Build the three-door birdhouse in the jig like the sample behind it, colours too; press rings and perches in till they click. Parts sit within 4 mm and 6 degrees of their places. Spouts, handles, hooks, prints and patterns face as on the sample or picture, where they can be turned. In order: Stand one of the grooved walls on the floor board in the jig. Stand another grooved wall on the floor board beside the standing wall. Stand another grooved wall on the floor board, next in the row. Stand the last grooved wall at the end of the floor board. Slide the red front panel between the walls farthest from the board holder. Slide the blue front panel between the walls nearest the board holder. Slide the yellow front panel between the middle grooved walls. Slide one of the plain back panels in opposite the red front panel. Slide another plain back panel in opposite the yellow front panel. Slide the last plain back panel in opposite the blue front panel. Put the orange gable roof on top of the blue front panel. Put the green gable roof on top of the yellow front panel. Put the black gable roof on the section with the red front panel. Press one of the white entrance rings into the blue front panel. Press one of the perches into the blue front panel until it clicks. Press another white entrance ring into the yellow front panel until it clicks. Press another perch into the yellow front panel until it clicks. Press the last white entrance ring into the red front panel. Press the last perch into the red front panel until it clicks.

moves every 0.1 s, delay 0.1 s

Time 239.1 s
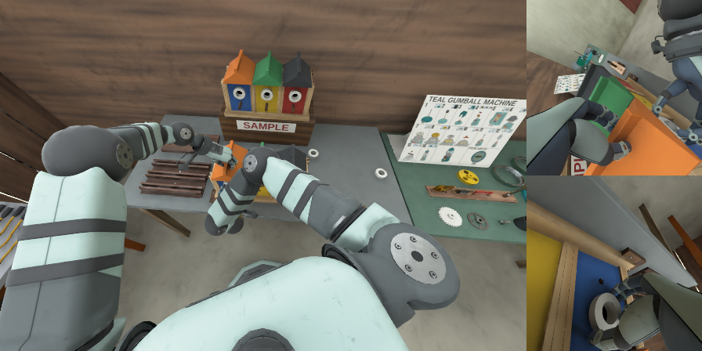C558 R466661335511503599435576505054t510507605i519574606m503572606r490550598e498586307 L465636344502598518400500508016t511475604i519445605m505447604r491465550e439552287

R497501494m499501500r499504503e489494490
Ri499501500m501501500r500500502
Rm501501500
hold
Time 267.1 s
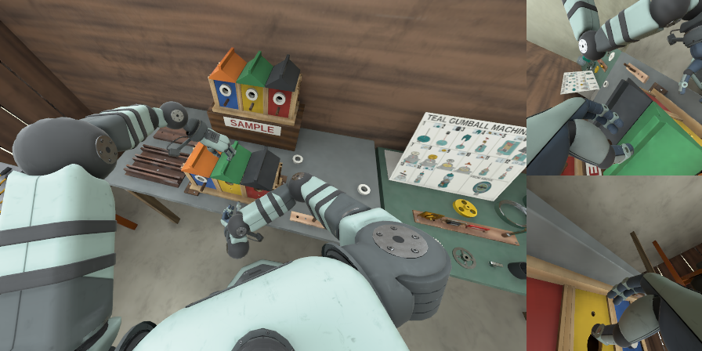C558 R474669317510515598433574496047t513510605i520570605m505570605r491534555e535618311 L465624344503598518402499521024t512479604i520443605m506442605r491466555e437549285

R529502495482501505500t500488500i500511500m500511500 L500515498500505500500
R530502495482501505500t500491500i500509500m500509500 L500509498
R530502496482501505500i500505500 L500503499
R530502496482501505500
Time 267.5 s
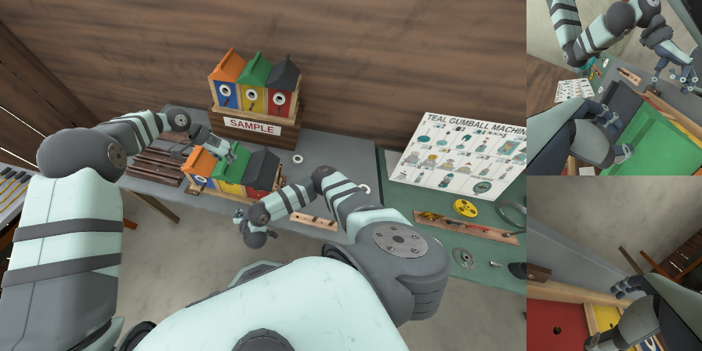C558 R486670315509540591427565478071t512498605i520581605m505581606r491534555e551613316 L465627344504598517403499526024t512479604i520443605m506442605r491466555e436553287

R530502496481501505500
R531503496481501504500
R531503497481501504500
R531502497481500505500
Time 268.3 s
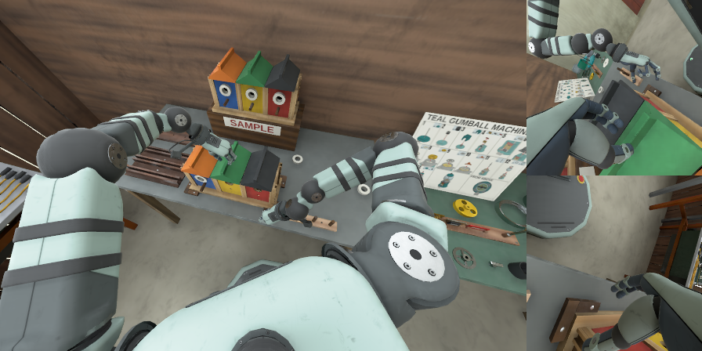C558 R513672313502582557417533455072t512497605i520582605m505582606r491534555e588584316 L465627344504598517403499526024t512479604i520443605m506442605r491466555e436553287

R541491515489512507500
R540488519492515507500
R538487522495517507500
R534487526497518506500
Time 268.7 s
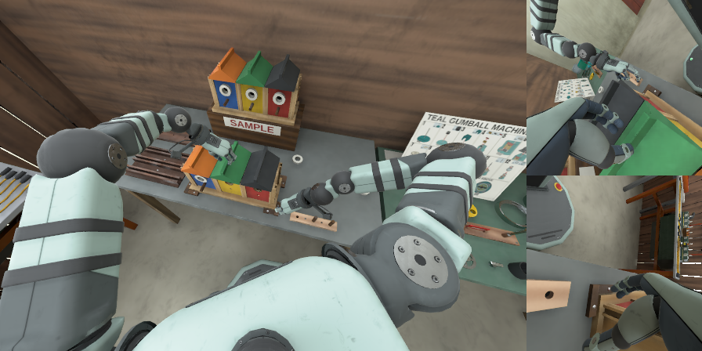C558 R530667320503589546407519469072t512497605i520582605m505582606r491534555e607578299 L464627344504598517403499526024t512479604i520443605m506442605r491466555e436553287

R530488529497518505500
R525491533496518505500
R521495537495518505500
R517499542494518505500
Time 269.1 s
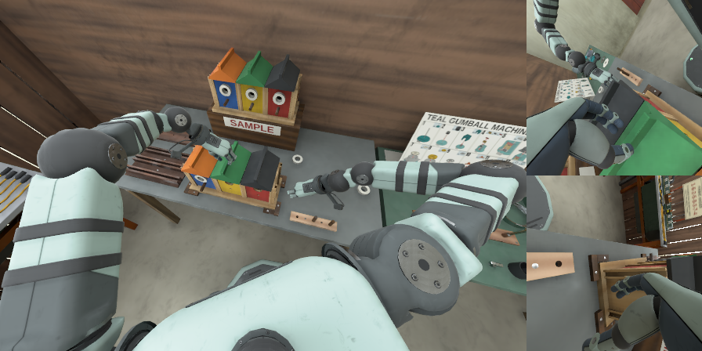C558 R542663334507592539401510494072t512497605i520582605m505582606r491534555e613577291 L464627344504598517403499526024t512479604i520443605m506442605r491466555e436553287

R513502546494517505500
R508505549492516505500e483501524
R504508551491516505500
R501511552490516505500
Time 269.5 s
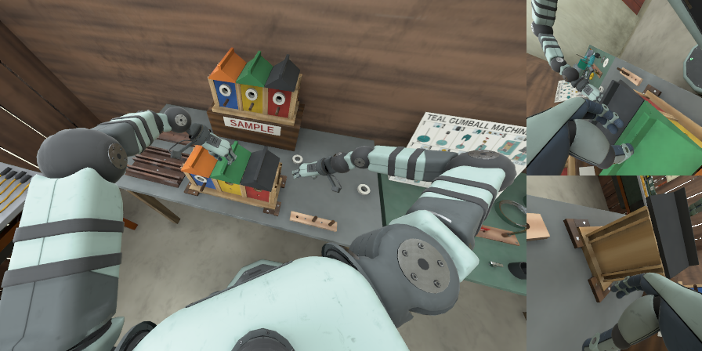C558 R546665354507596526402503518072t512497605i520582605m505582606r491534555e606577300 L464627344504598517403499526024t512479604i520443605m506442605r491466555e436553287

R499512554491515505500
R500512554491515505500
R501512553491515505500
R501512550491514504500
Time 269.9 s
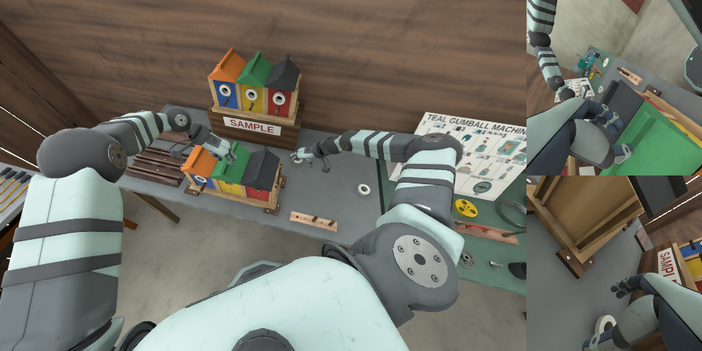C558 R546670377503599510408499538072t512497605i520582605m505582606r491534555e591580314 L465627344504598517403499526024t512479604i520443605m506442605r491466555e436553286

R500511543492512504500
R500512528495508502500
R501512513499504501500
R502508504
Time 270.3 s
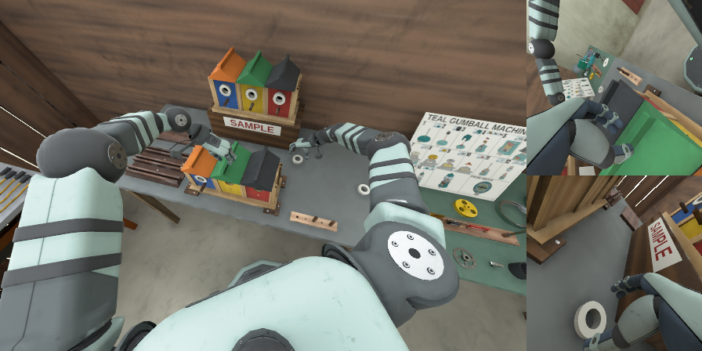C559 R545675389500600501413499549072t512497605i520582605m505582606r491534555e578588320 L465628344504598517403499526024t512479604i520443605m506442605r491466555e436552286

hold
hold
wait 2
R500500499
hold
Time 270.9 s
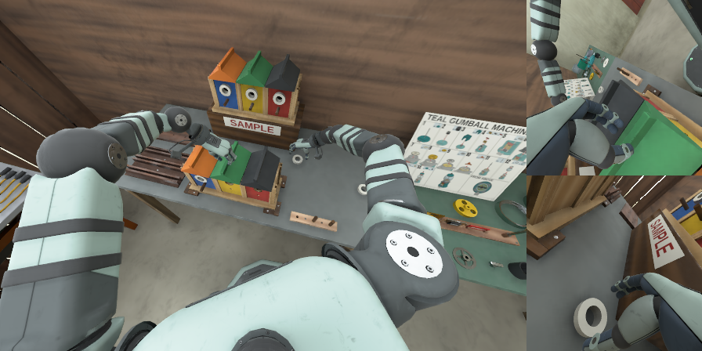C558 R546676390500600502413499549072t512497605i520582605m505582606r491534555e577589320 L465627344504598517403499526024t512479604i520443605m506442605r491466555e436553286

R500499498 L499500498
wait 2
R499500499
hold
R500505499499500500500
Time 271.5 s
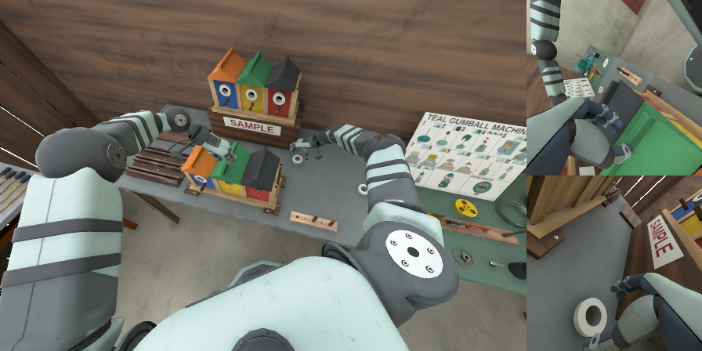C558 R546676390500600502413499549072t512497605i520582605m505582606r491534555e577589320 L464627344504598517403499526024t512479604i520443605m506442605r491466555e436552286

R500514498
R500520498
R500520498
R500514498
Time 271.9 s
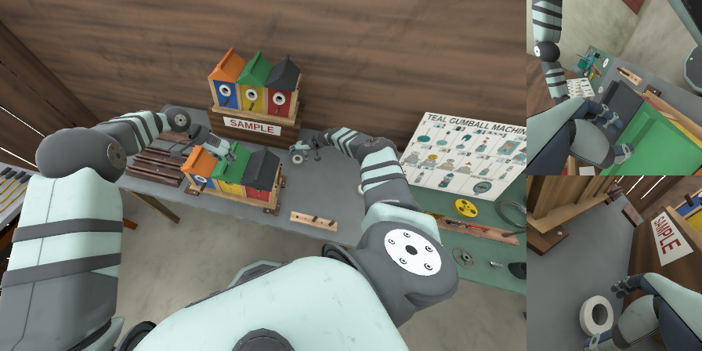C558 R546681389500600501413500549072t512497605i520582605m505582606r491534555e573595320 L464627344504598517403499526024t512479604i520443605m506442605r491466555e436552286

R500507498
R499502499500500501500
hold
hold
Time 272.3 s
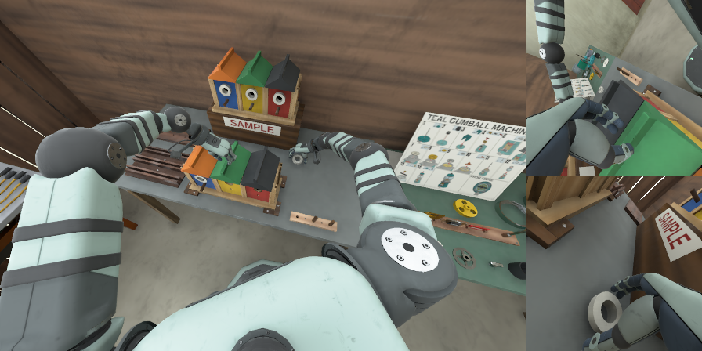C558 R546684389499600500413499549072t512497605i520582605m505582606r491534555e571597320 L464627344504598517403499526024t512479604i520443605m506442605r491466555e436552286

hold
Rt500513500i498492501m498488500r500499503
Rt500522500i498488501m498489500r500501506
Rt500521500i499487501m498490500r500501506
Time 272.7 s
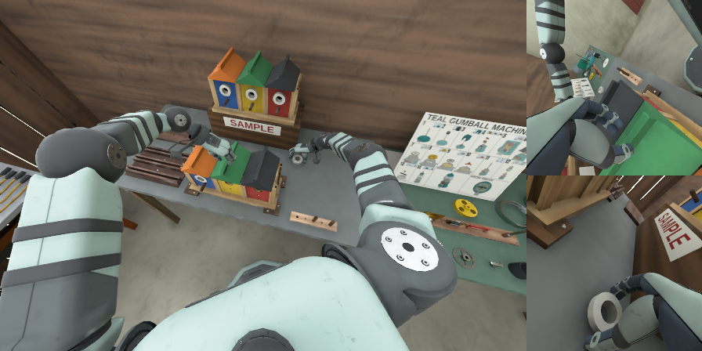C558 R546684389499600500413499549053t512508605i519575606m504573606r491533558e571597320 L464627344504598517403499526024t512479604i520443605m506442605r491466555e436552286

Rt500514499i499488500m500491500r500501506
Rt501516498i499488499m500491500r500500504
Rt501520497i499488499m500491499r500499504
Rt500521497i499490499m500490499r500499503
Rt499521497r500499503
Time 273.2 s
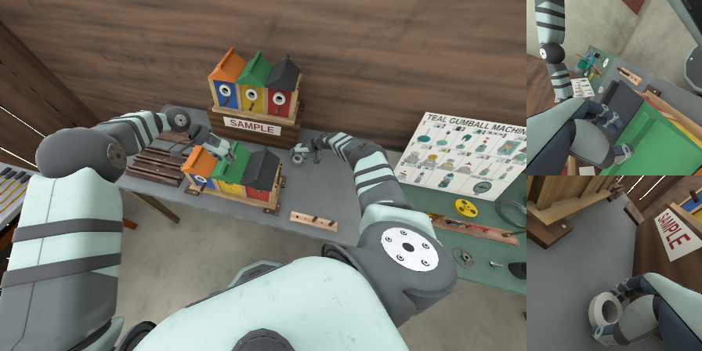C558 R546684389499600500413499549045t512513606i518570606m503570606r491534566e571597320 L464627344504598517403499526024t512479604i520443605m506442605r491466555e436552286

Rt499521497r500499503
Rr500499503
hold
hold
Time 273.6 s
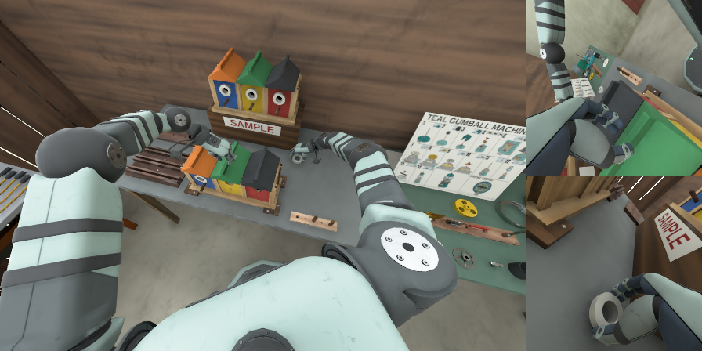C558 R546684389499600501413499549045t510513606i518570606m502570607r491532569e571597320 L464627344504598517403499526024t512479604i520443605m506442605r491466555e436552286

R500491499 L499507498t500496500i500503500m500503500
R500482497500500499500 L499514498i500501500m500501500
R500479487503499497500 L500515498t501490498i500504499m500504499r500500499
R500482476505498494500e537472490 L500511499t500499500i500502500m500502500r500500501
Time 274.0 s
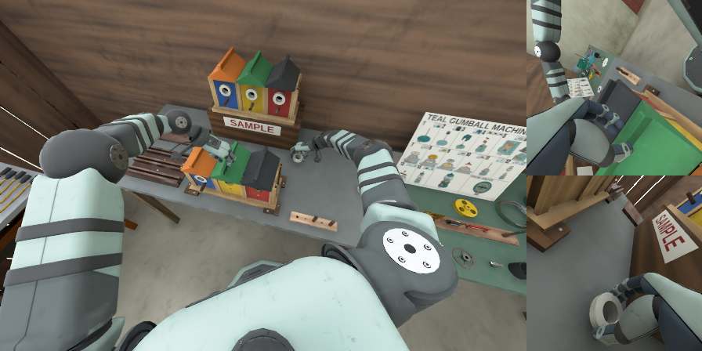C559 R546679389500600501413500549045t510513606i518570606m502570607r491532570e578589320 L464631344504598517403499525019t512476604i520444605m506444605r491466555e436555287

R500484465507496492500e540475484 L500509498t501496499i500502499m500502499r500501500
R499488455508494489500e538478480 L500508498t500503501i500499501m500500501r500500501
R499491447510494487500 L499509498t500499500i500501500m500501500
R498492443511494486500 L499509498t501492498i499504499m499504499r500500498
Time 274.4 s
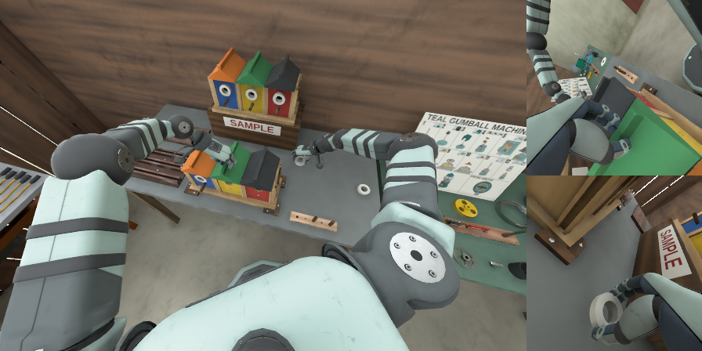C558 R547674374514598512411507545045t510513606i518570606m502570607r491532570e595580311 L464635344504598517403499526015t513473604i520446605m506446605r491466556e436557288

R498492442511493486500 L498508497t500502500i500501500m500501500r500501500
R497493443510493485500 L497511497r500500501
R495495444510493486500 L497512497t500503501m500498501r500500501
R490496444511494486500 Li501500501
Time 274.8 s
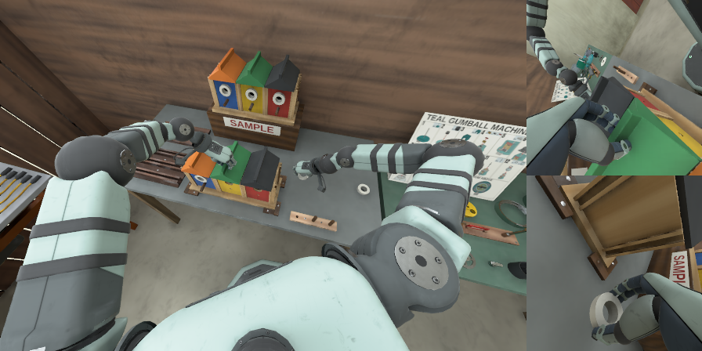C558 R546670351532590530410519538045t510513606i518570606m502570607r491532570e604577303 L464636344505598518403500526015t512475604i519446605m505447605r491466556e436558288

R485497445510494487500e501509498
R479498447509494488500e491513509
R476500454508495490500e483517517 Li501502500
R478502465506497493500e477517520 Lt502501500
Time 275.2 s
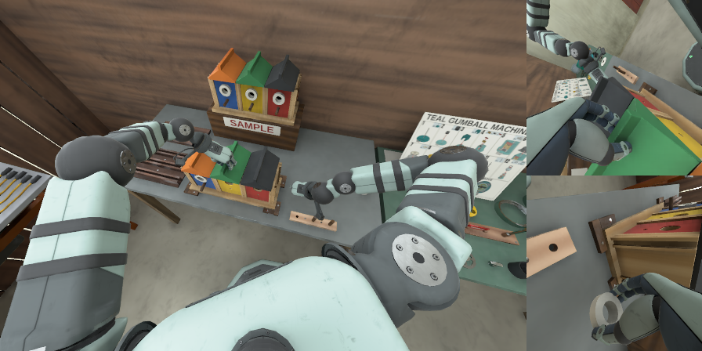C558 R540668329543578546411530534045t510513606i518570606m502570607r491532570e600583306 L464636344505598518403500526017t511475605i520445606m505446605r491466556e436558289

R479503474503498496500e468509527 Li501503500
R481503478502498497500e450497538
R480502479503498496500e435496541 Lt502500500i501503499
R472503475505497494500e434516528
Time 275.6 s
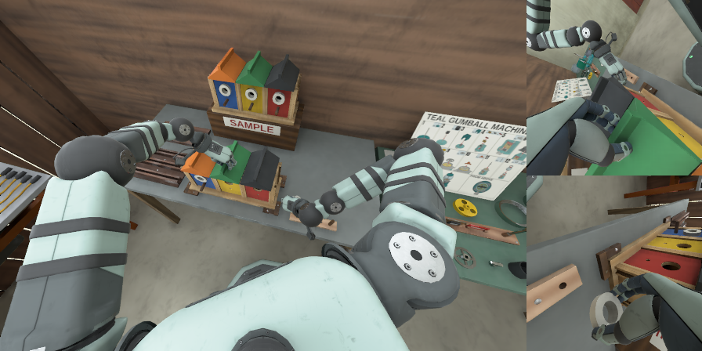C558 R532669318546573551412534532045t510513606i518570606m502570607r491532570e581584320 L464636344505598518403500526018t512476604i520445606m505446605r491466556e435558288

R460505469506496495500 L496511498t502499500
R453505469506495495500 Lt502501501
R450504474507494494500 Lt501496499i499504499m500502499
R448502483509491493500 Lt501493498i499505499m500504499r500500498
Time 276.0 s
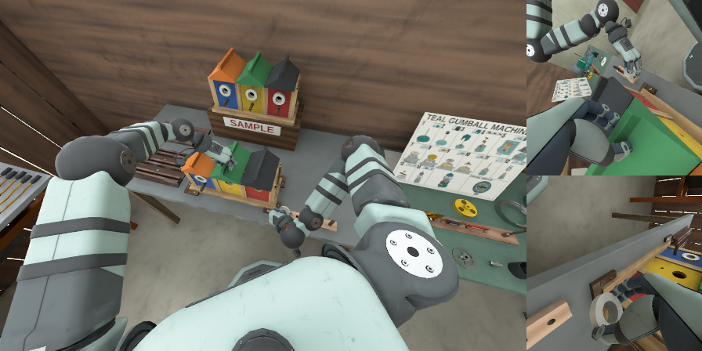C558 R515670306548564560412538530045t510513606i518570606m502570607r491532570e556601323 L464636344505598518403500526018t512476605i520444605m505446605r491466556e436558288

R447499492511489493500
R450497502512487493500 Lr500500497
R455495511512486494500
R460494518512486494500 Lr500499498
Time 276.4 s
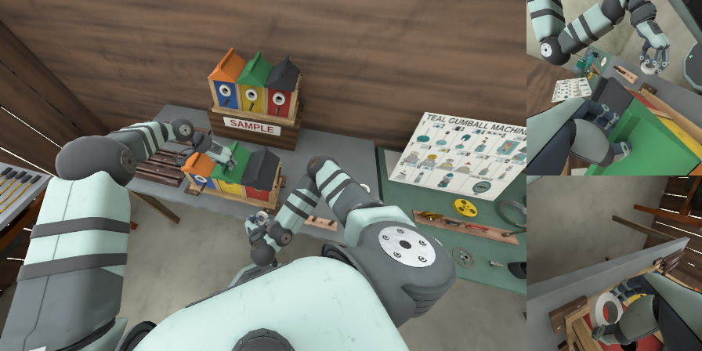C558 R494669305543548576413543522045t510513606i518570606m502570607r491532570e539608319 L465636344505598518403500526017t512475604i520444605m505446605r491466553e436558289

R462493522512486494500e484498498
R463493523512486493500e489499498
R464493523512486493500e489498499
R465493523512486494500e486494500
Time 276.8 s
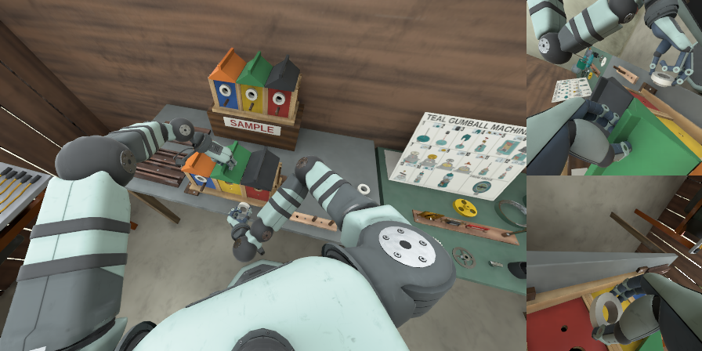C558 R478665314530530591414549513045t510513606i518570606m502570607r491532570e533608318 L464636344505598518403500526017t512475604i520444605m505446605r491465552e436558288

R466493524511487494500
R470493525510488494500
R476495524509490495500
R489498522
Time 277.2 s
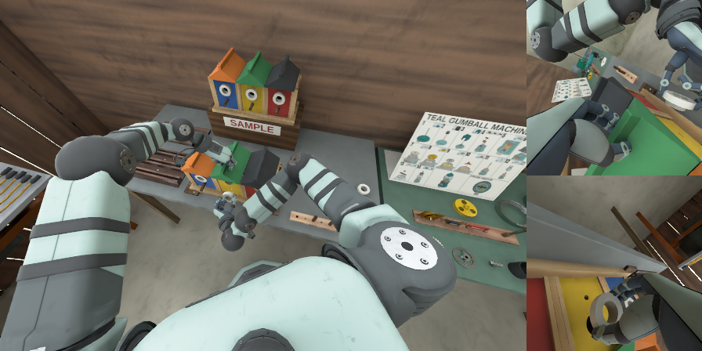C558 R464661325515512598417555505045t510513606i518570606m502570607r491532570e525601319 L464636344505598518403500526017t512475604i520444605m505446605r491465552e436558288

R499500517501498499500
R502501509
hold
hold
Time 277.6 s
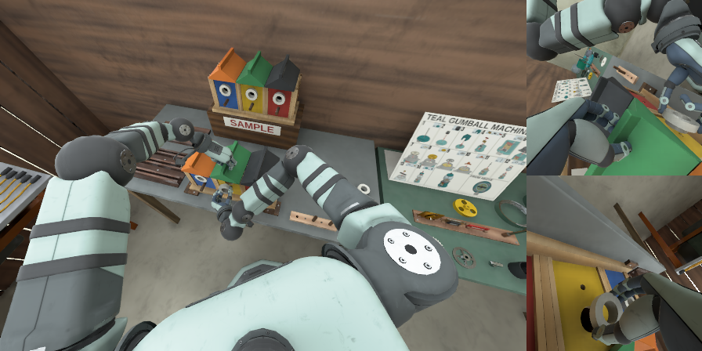C558 R462660330511510599418556504045t510513606i518570606m502570607r491532570e525598320 L464636344505598518403500526017t512475604i520444605m505446605r491465552e436558288

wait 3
R499502501
hold
hold
R501502502501499500500
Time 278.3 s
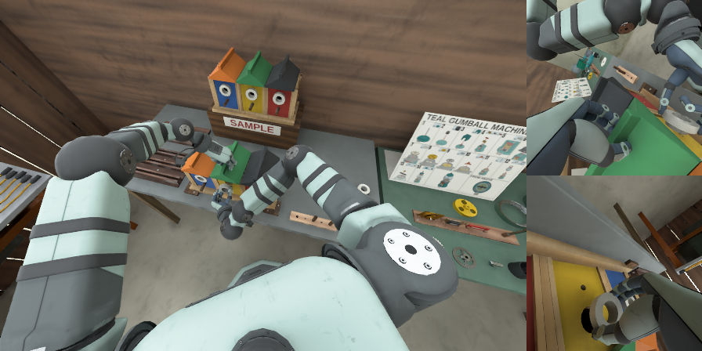C558 R462660331512510599417556504045t510513606i518570606m502570607r491532570e525598320 L464636344505598518403500526017t512475604i520444605m505446605r491465552e436558288

R503503504503498500500
R503503505503498500500
R502502505502499500500
hold
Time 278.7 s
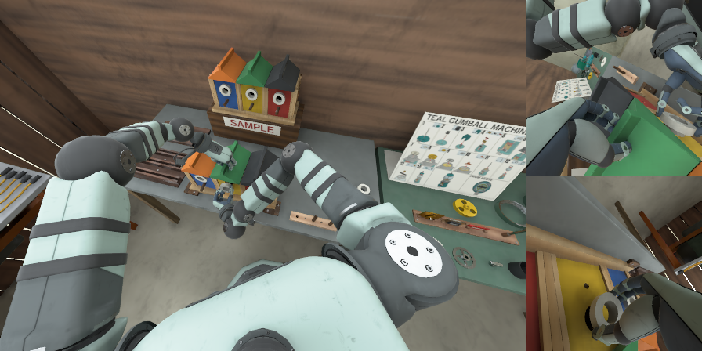C558 R463661333509506599417556504045t510513606i518570606m502570607r491532570e523595321 L464636344505598518403500526017t512475604i520444605m505446605r491465552e436558288

hold
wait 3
R502502502
R503501504500499500500
R503500503
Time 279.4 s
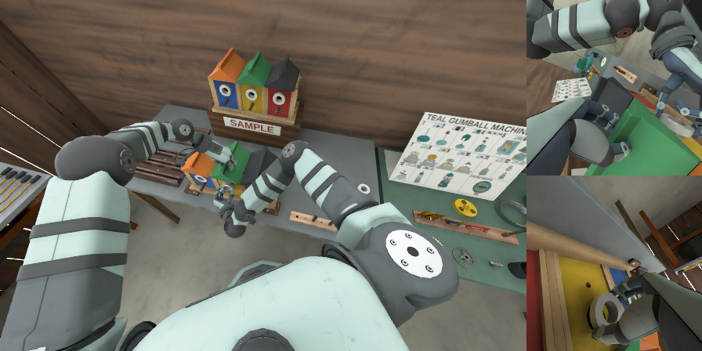C558 R464661333509506599417556504045t510513606i518570606m502570607r491532570e524594321 L464636344505598518403500526017t512475604i520444605m505446605r491465552e436558288

R502499501501501500500
R501501500503504499500
R498502501505508498500
R497503501507510498500
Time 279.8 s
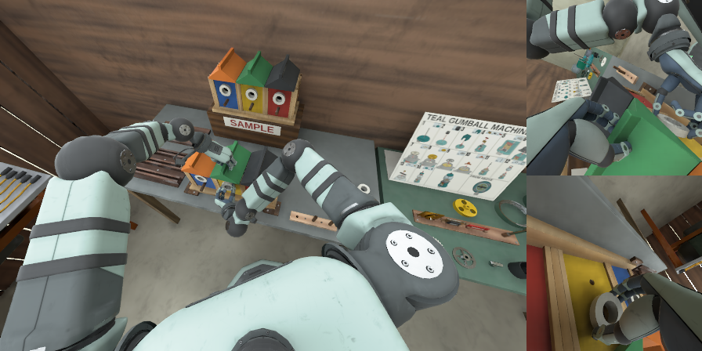C558 R465660334512503599418556508044t510514606i518571606m502570607r491532570e523597320 L464636344505598518403500526017t512475604i520444605m505446605r491465552e436558288

R497503502507509498500
R498503502504505499500
R500502503
R500502502
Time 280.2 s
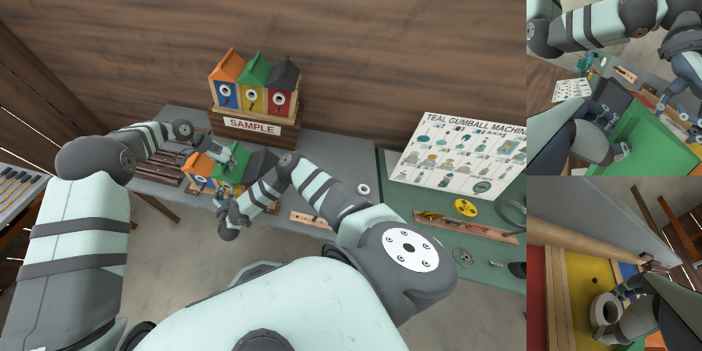C558 R464661335523496597421557521044t509513606i518570606m502570607r491532570e522602317 L464636344505598518403500526017t512475604i520444605m505446605r491465552e436558288

hold
hold
hold
R501501503
R502501505
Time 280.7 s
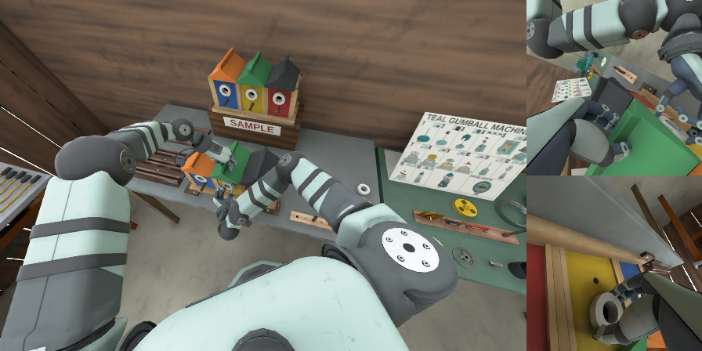C558 R464661335523496597421557521044t509513606i518570606m502570607r491532570e522602318 L464636344505598518403500526017t512475604i520444605m505446605r491465552e436558288

R501501504
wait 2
R501501502t505520497r500500504
Rt506520497r499505507
Rt507519497r499505507
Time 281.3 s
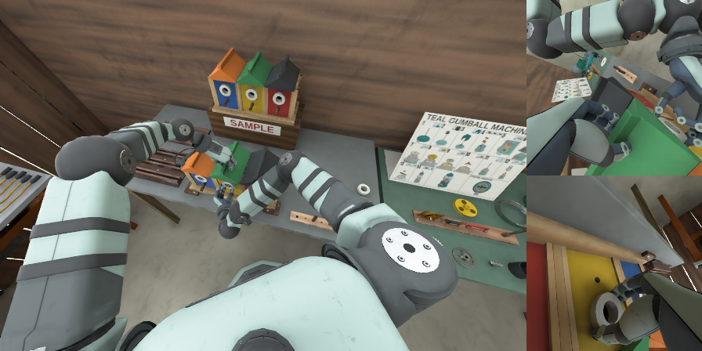C558 R465661337522496597420557521044t510513606i518570606m502570607r491532572e522601318 L464636344505598518403500526017t512475604i520444605m505446605r491465552e436558289

Rr500506507
Rt504519497r500505506
Rt502519497r500504505
Rt500519497r500503504
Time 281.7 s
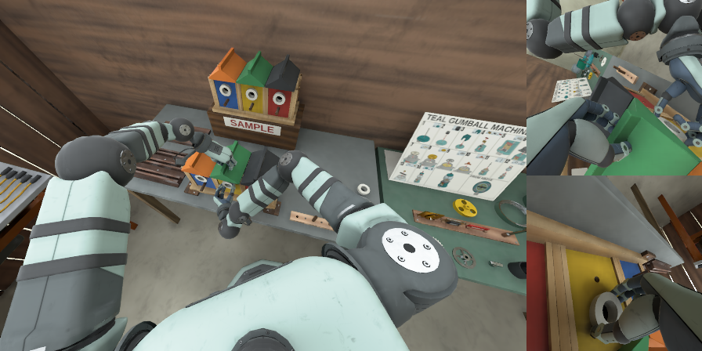C558 R465661337522496597420557521044t513513606i518571606m502570607r491540581e522601318 L464636344505598518403500526017t512475604i520444605m505446605r491465552e436558289

Rt499519497m501491499r500501504
hold
hold
Rt502487499i500506500m500505500r500502503
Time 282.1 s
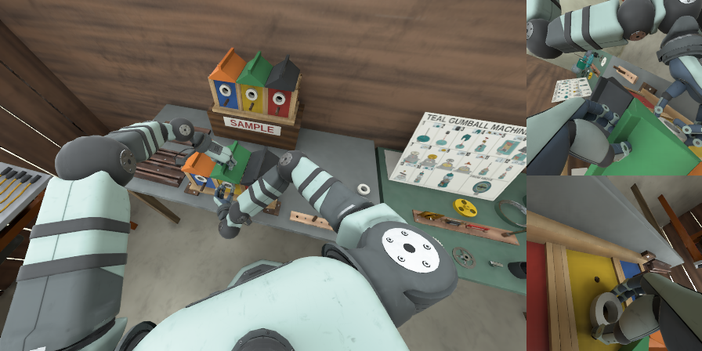C558 R465661337522496597420557521045t510513606i518571606m502570607r491541586e522601318 L464636344505598518403500526017t512475604i520444605m505446605r491465552e436558289

Rt504482498i500508500m499508500r500502504
Rt507481497i500510499m499510499
Rt501490498i500502500m499509499r500502503
Rt498501500i500497500m500505500r500502503
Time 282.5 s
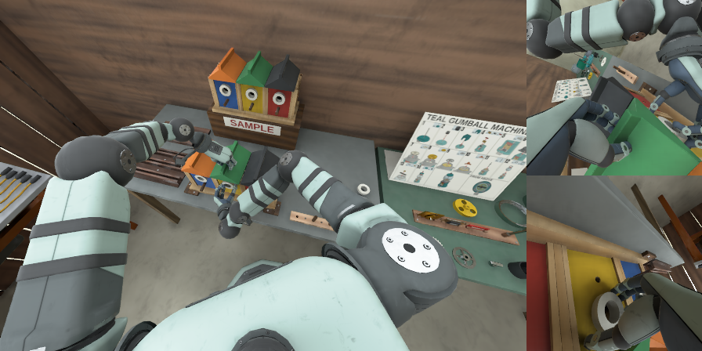C558 R465661337522496597420557521069t515497604i518579606m502578606r491543590e522601318 L464636344505598518403500526017t512476604i520445605m505446605r491465552e436558289

Rt494507501i500495501m501498501r500502503
Ri500497500m501492501r500502503
Ri500498500r500502503
Rr499502503
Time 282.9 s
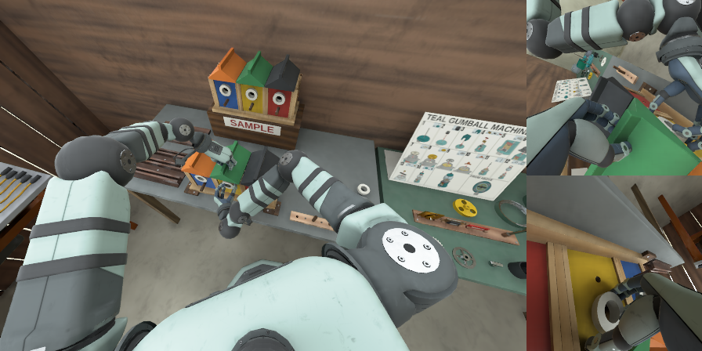C558 R465661337522496597420557520061t510502605i518574606m502577607r491546594e522601318 L464636344505598518403500526017t512475604i520445605m505446605r491465552e436558289

Rt500501500r499502503
Rr499502503
hold
Rm500499500r500503503
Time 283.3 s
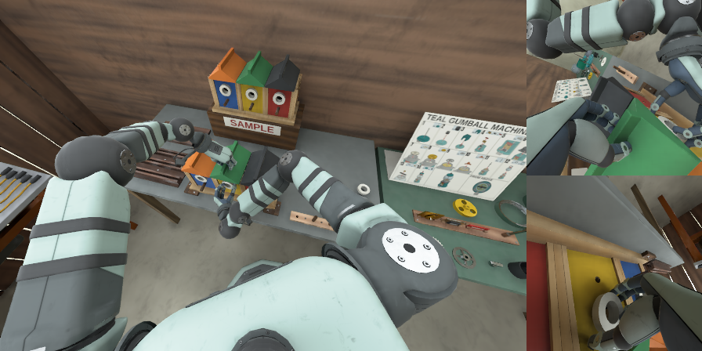C558 R465661337522496597420557520057t509504605i518574606m502573607r490547596e522601318 L464636344505598518403500526017t512476604i520445605m505446605r491465552e436558289

R498501500498502500500r501505503
R496500497495504501500r501506503
R494499495493505502500r501508504
R494499494493505502500r500507503
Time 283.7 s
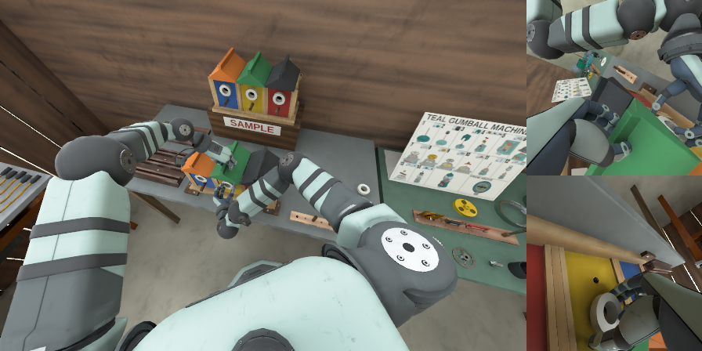C558 R464661336526501597421557521057t509504605i518574606m502572607r491551599e524604317 L464636344505598518403500526017t512476604i520445605m505446605r491465552e436558289

R496500495495503501500r499503502
R498501498i500501499r499501502
Rr499499501
hold
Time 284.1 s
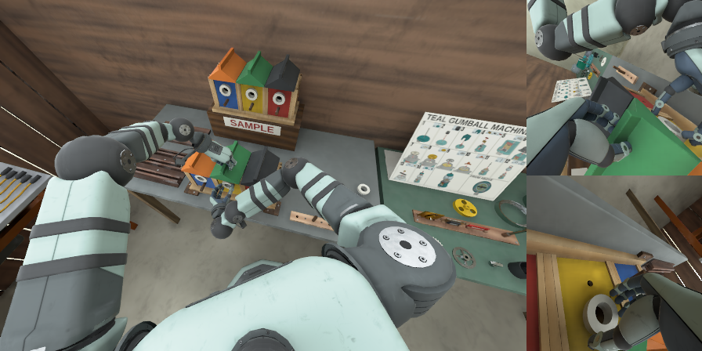C558 R463660334529507595421557520057t509504605i518574606m502572607r490556602e525607316 L464636344505598518403500526017t512476604i520445605m505446605r491465552e436558288

Rt501501500m501499499
Rt503513500i500488500m501489499r500499500
Rt503516500i500489500m501489499
Ri500489500m500490499
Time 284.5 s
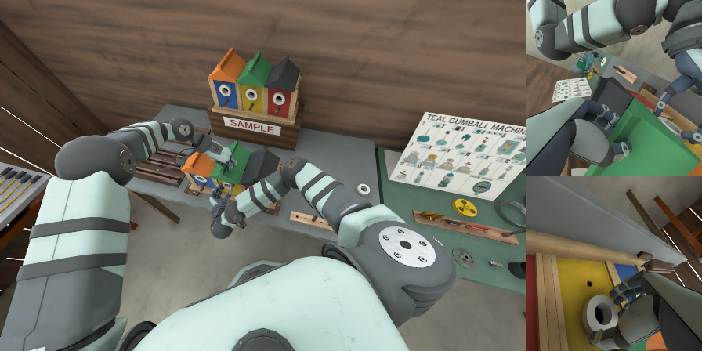C558 R462661334529506595421557520039t511514605i518566606m503564606r490554602e525607316 L464636344505598518403500526017t512476604i520445605m505446605r491465552e436558288

Rm500493499
Rt502509499m500489498
Rt502513497m501489497
Rt502515497
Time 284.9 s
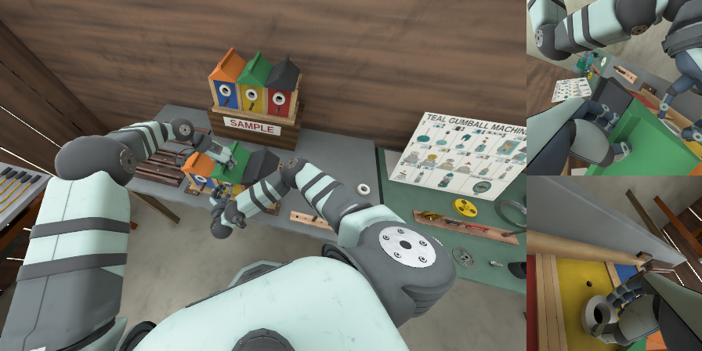C558 R462660334529506595421557520035t513515605i518561606m503563607r490554602e525607316 L464636344505598518403500526017t512476604i520445605m505446605r491465552e436558289

Rt501517496
Rt501520495
Rt501522494
hold
